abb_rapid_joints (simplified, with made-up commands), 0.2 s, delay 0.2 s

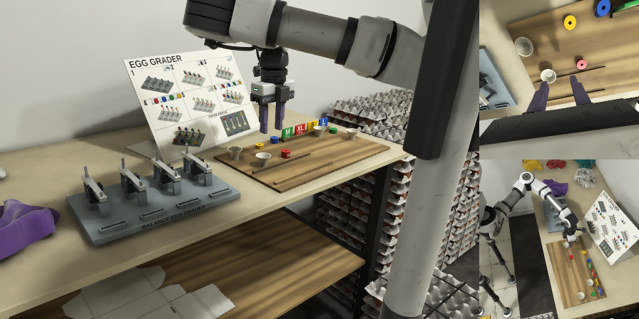R joints -62 103 98 114 81 78 -64, 690 48 109, 0 0 -100, 24 -97 0, 42. Torso joints 650. Base. Camera -153 518 423, 84 -38 -39, -41 -91 1
MoveAbsJ [-62.0,102.9,98.2,113.6,81.1,77.6,-63.8], v10, fine, tool0;
g_MoveTo 42.1;
Set_torso [650.0];
Set_base [0.0,0.0,0.0];

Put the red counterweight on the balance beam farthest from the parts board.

MoveAbsJ [-53.7,101.1,100.5,111.1,82.9,76.1,-70.3], v200, fine, tool0;
